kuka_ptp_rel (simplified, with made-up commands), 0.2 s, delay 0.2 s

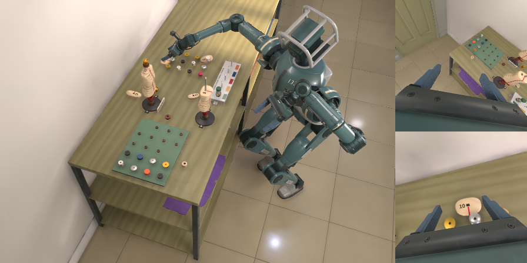R joints 83 87 -91 87 -130 54 62, 489 -664 74, 51 -52 -69, -72 -70 0, 95. L joints 138 64 -87 114 -83 88 43, 433 258 397, 72 -13 -68, -17 -98 0, 91. Torso joints 245. Base. Camera 1108 1055 1585, -27 -56 -78, -90 44 0

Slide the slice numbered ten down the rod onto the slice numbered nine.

R: PTP_REL {A1 -0.23, A2 -0.19, A3 -0.14, A4 -0.12, A5 -0.76, A6 0.11, A7 0.66}
